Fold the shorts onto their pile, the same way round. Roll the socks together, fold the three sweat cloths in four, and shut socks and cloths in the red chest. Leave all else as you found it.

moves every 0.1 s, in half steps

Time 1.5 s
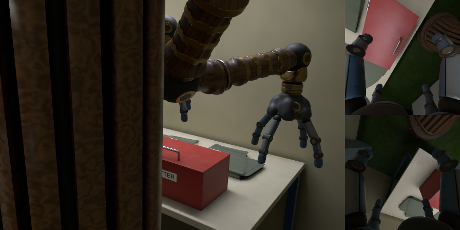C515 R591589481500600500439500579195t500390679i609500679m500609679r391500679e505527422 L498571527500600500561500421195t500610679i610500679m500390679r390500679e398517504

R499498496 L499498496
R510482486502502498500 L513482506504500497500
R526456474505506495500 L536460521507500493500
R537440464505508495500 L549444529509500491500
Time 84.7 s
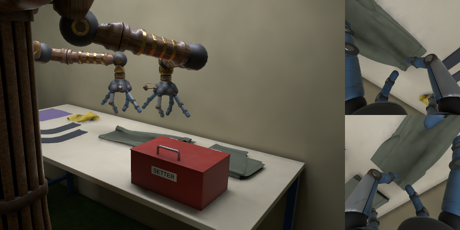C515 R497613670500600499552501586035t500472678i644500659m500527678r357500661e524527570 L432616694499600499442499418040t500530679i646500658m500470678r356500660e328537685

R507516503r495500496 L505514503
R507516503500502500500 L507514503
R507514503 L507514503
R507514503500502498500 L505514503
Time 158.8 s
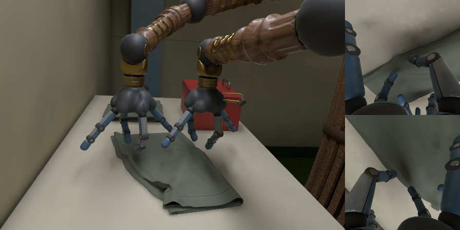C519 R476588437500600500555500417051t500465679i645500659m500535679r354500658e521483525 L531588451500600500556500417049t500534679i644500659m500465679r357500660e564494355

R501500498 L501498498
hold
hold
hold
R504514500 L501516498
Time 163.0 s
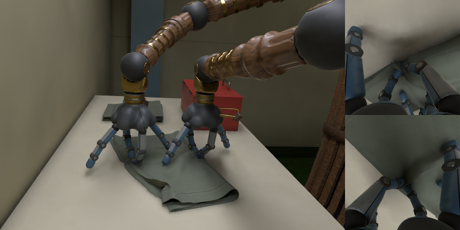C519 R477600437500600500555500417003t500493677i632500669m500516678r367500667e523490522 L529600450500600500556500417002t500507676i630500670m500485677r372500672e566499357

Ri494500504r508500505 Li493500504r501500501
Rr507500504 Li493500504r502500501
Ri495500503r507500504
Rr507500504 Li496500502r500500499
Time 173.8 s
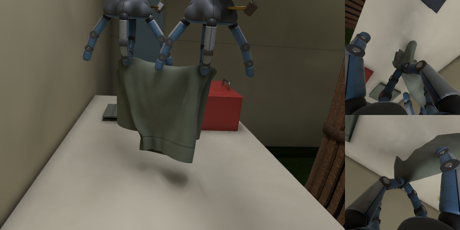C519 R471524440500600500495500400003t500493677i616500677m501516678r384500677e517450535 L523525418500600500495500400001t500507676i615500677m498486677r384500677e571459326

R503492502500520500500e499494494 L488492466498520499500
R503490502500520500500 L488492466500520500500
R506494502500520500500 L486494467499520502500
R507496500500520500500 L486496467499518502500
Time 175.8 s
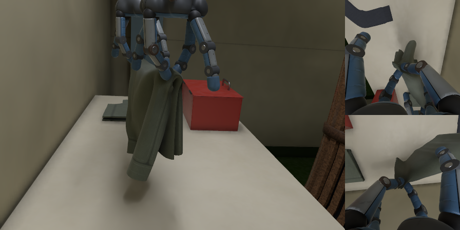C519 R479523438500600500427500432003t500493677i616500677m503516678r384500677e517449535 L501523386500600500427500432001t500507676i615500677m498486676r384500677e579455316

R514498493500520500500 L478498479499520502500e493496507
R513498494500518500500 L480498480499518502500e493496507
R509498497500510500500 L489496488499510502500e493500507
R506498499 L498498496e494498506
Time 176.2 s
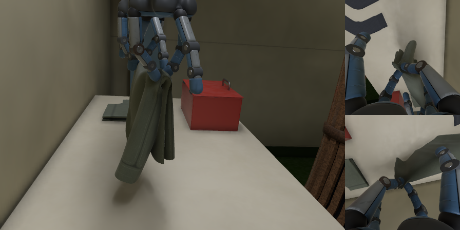C519 R481523436500600501419500442002t500493677i616500677m503516678r384500677e517449534 L496523382500600500419500442001t500507676i615500677m497487676r384500677e578455317

Le498502503
hold
hold
L504500500500500500500
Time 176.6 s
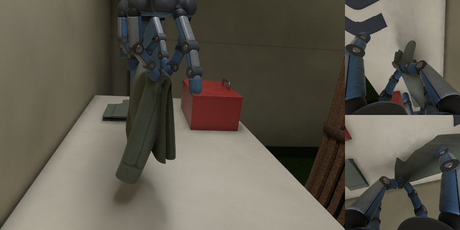C519 R481523436500600501419500441002t500493677i616500677m503516678r384500677e517449534 L496524382500600500419500442001t500507676i615500677m497487676r384500677e578455317

L503496499
B500498499
B500492498
B499484497
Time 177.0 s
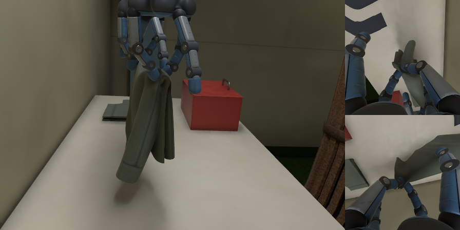C519 R481523437500600501419500442003t500493677i616500677m503516678r384500677e517449536 L496523383500600500419500442001t500507676i615500677m497487676r384500677e577455318

B498476496
B497469495
B496462493
B495456492
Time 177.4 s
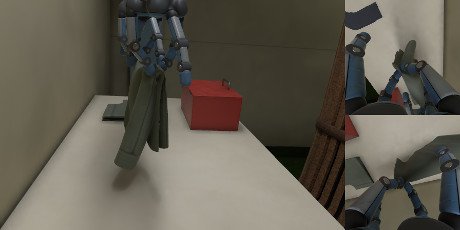C519 R478523454500600501418500443003t500493677i616500677m503516678r384500677e516449552 L492523399500600500418500443001t500507676i615500677m497487676r384500677e573455333

B495451491
B495446490
B494442489
B494438489
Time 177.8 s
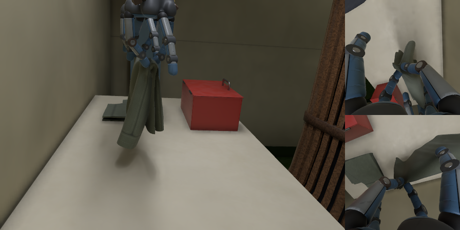C519 R474523482500600501416500445002t500493677i616500677m503516678r384500677e515449579 L487523428500600500416500446001t500507676i615500677m497487676r384500677e565455359

B494436488
B493435488
B493434488
B493434488
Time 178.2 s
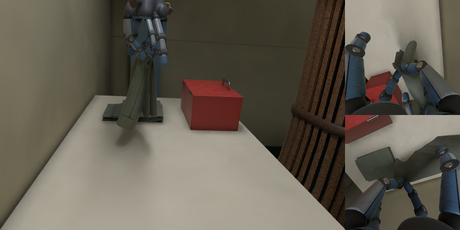C519 R470523518500600501414500449002t500493677i616500677m503516678r384500677e515449613 L481523463500600500414500449001t500507676i615500677m497487676r384500677e557455391

B494436488
B494439488
R503498499500502500500 B494442489
B494446490
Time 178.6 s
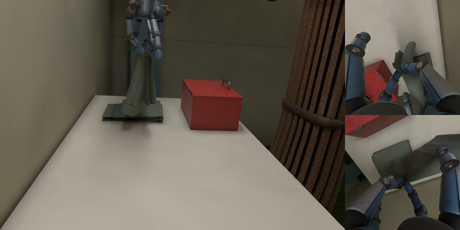C519 R468523553500600500412500452002t500493677i616500677m503516678r384500677e516449645 L477523497500600500412500452001t500507676i615500677m497487676r384500677e550455422

R504496498 B495451491
B496456492
B497463493
B497470495
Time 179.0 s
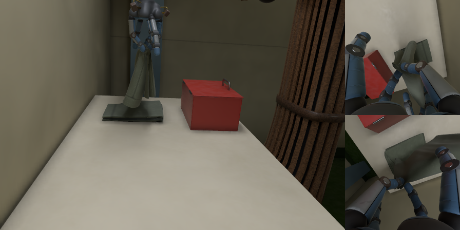C519 R467523577500600500411500455002t500493677i616500677m503516678r384500677e517449668 L475523522500600499411500454001t500507676i615500677m497487676r384500677e546455444

B498477496
B498484497
B499492498
hold
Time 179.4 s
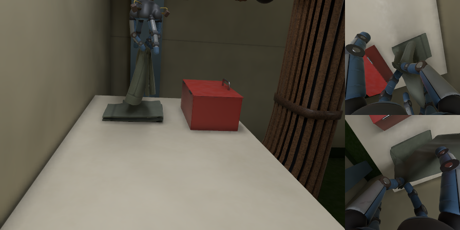C519 R467523586500600500410500455002t500493677i616500677m503516678r384500677e518449677 L474523531500600500411500455001t500507676i615500677m497487676r384500677e545455453

hold
hold
hold
hold
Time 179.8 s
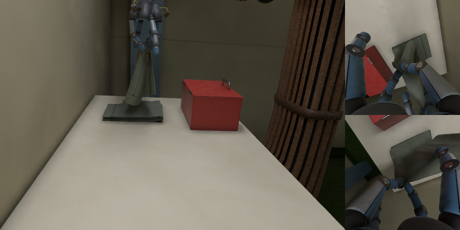C519 R467523585500600500410500455002t500493677i616500677m503516678r384500677e518449677 L474523530500600500411500455001t500507676i615500677m497487676r384500677e545455453

hold
hold
hold
R503498499 L503498499
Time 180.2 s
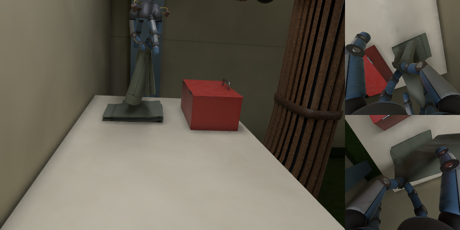C519 R467523586500600500410500456002t500493677i616500677m503516678r384500677e518449677 L474523530500600500411500455001t500507676i615500677m497487676r384500677e545455453

hold
hold
hold
hold
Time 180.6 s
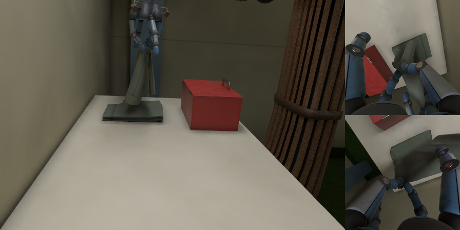C519 R467523586500600500410500455002t500493677i616500677m503516678r384500677e518449677 L474523530500600500411500455001t500507676i615500677m497487676r384500677e545455453

hold
hold
hold
hold
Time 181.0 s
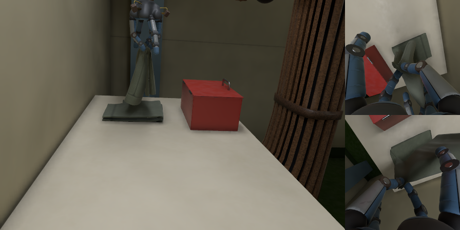C519 R467523586500600500410500455002t500493677i616500677m503516678r384500677e518449677 L474523530500600500411500455001t500507676i615500677m497487676r384500677e545455453

hold
R499498502 L500498500
R479498503 L478498500
R457500503 L457500501
R445500505 L448500502
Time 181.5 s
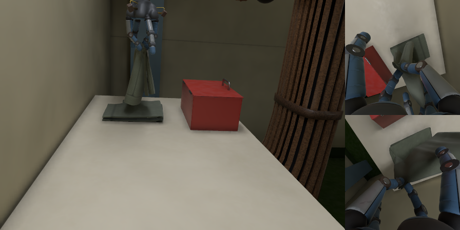C519 R462523586500600500411500455002t500493677i616500677m503516678r384500677e517450675 L469524530500600500411500455001t500507676i615500677m497487676r384500677e543455456

R445500505e488500466 L446500503
R447500504e489500465 L447498501e475498543
R449498505499498502500e488504464 L450498501e477494543
R449498505e490504460 L450496501e474494548
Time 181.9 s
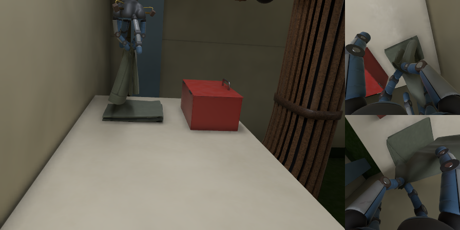C519 R450524586501600500411501455002t500493677i616500677m503516678r384500677e515449668 L456524531501600500411501455001t500507676i615500677m497487676r384500677e538454464

R449502505e488506456 L450502501e474500552
R450508501 L451508499499498502500e475504553
R451516499 L453516496e478512552
R454518497 L454520494e481512552
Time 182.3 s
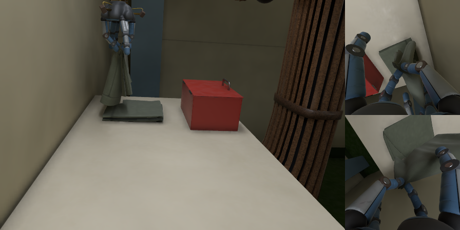C519 R438527587501600500411501454002t500493677i616500677m503516678r384500677e513451660 L445526531501600500411501454001t500507676i615500677m497487676r384500677e533455474

R454520497 L455520492e483510553
R454520497 L454518494e483508560
R459520497 L458520495
R478522500 L479522496
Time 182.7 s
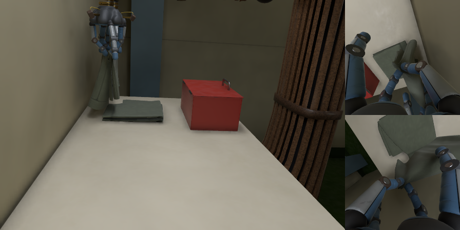C519 R427531585501600499411501454002t500494677i616500677m503516678r384500677e511453648 L434532529501600500411501454001t500507676i615500677m497487676r384500677e529456485

R499526502 L498526499
R508528503 L507526500
R509528504 L508526498
R508528503 L508526498
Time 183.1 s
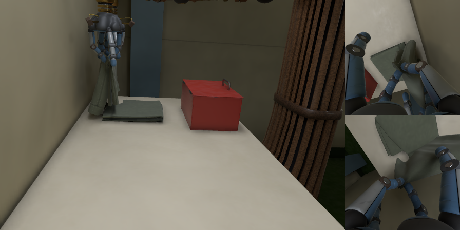C519 R427538585500600500411500454002t500494677i616500677m503516678r384500677e512457648 L434538529501600500411500454001t500507676i615500677m497487676r384500677e530460486

R508526503 L508528498
R514524504 L514524500
R520518506 L522518502
R524514504 L525514502e507508490
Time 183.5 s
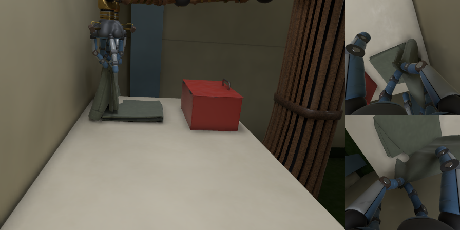C519 R429544586500600500411500455002t500494677i616500677m503516678r384500677e512461650 L436544530500600500411500454001t500507676i615500677m497487676r384500677e531463483

R526514505 L525514502
R525516506e501506506 L523514501
R523516505e501504503 L523516501
R522514502e502512501 L523516501
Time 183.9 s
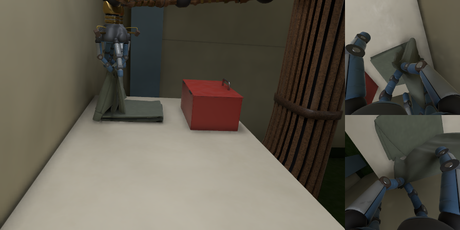C519 R434548586500600500411500455002t500494677i616500677m503516678r384500677e513462655 L441548530500600500411500454001t500507676i615500677m497487676r384500677e532465479

R524514504 L523516501
R523516505 L523516501
R524516504 L525516502
R527516506 L527516503
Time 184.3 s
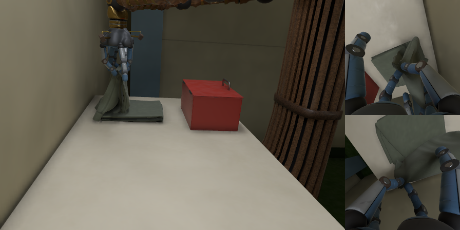C519 R438552587500600500411500454002t500494677i616500677m503516678r384500677e514464658 L445552531500600500411500454001t500507676i615500677m497487676r384500677e534468476

R530516505 L529516502
R530518505 L531518501
R530518505 L531518501
R530518505 L531518501
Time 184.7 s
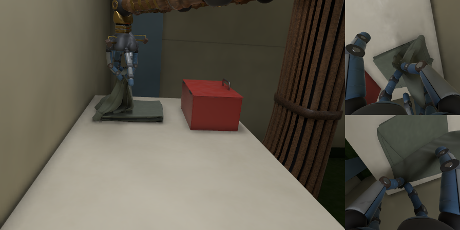C519 R444556588500600500411500455002t500494677i616500677m503516678r384500677e516467663 L451556531500600500411500454001t500507676i615500677m497487676r384500677e537471472

R530518505e503508507 L529516502e508510491
R530518505 L531516503e503508495
R530516505 L531516503
R530518505 L531518501
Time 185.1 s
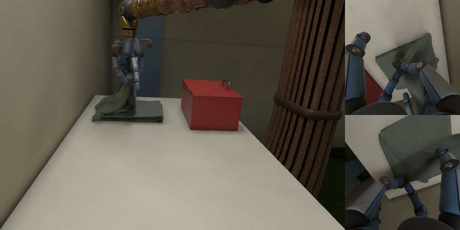C519 R450560588500600500411500455002t500494677i616500677m503516678r384500677e517469667 L457560532500600500411500454001t500507676i615500677m497487676r384500677e539473468

R528514504 L528516501
R518508505 L519510500
hold
hold
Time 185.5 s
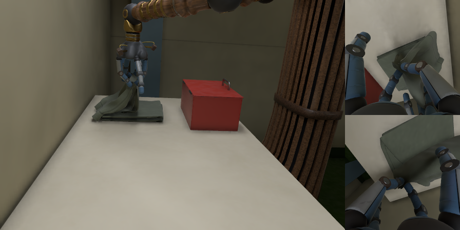C519 R454562589500600500411500455002t500494677i616500677m503516678r384500677e518470669 L461563533500600500411500454001t500507676i615500677m497487676r384500677e540475466

hold
R504498500
hold
hold
hold
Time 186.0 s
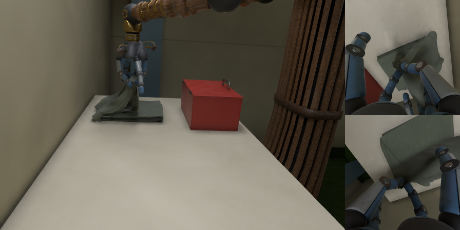C519 R454563589500600500411500455002t500494677i616500677m503516678r384500677e518470669 L461563533500600500411500454001t500507676i615500677m497487676r384500677e540475466

R515508503 L516506501
R528518504 L528518501
R533522504 L532522502
R532522506 L534520503
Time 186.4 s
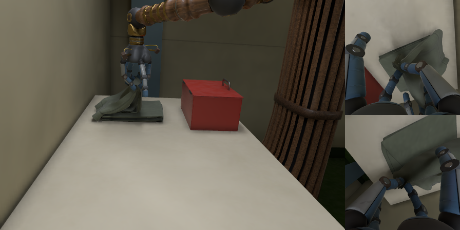C519 R459567589500600500411500455002t500494677i616500677m503516678r384500677e519473672 L466567533500600500411500454001t500507676i615500677m497487676r384500677e542477464

R533522507e506510506 L534522503e507512493
R533522504 L532522502
R533520504 L531522503
R533522504 L532522502
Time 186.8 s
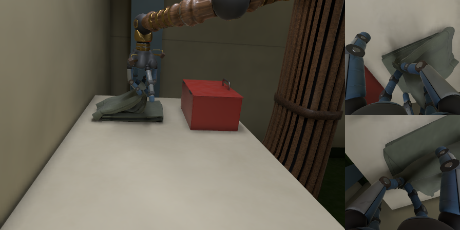C519 R465572590500600500411500455002t500494677i616500677m503516678r384500677e521475675 L472572534500600500411500454001t500507676i615500677m497487676r384500677e544480462

R532522506 L532520502
R533522504 L532522502
R532520506 L531520503
R530518505 L529518502
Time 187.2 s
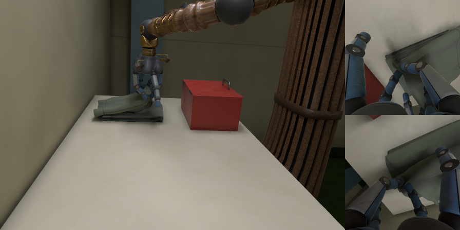C519 R471577591500600500411500455002t500494677i616500677m503516678r384500677e523478678 L478577535500600500411500454001t500507676i615500677m497487676r384500677e547483459

R528518504e503508502 L529518502
R528518504 L529518502
R528518504 L529518502
R528518504 L529518502e507508497
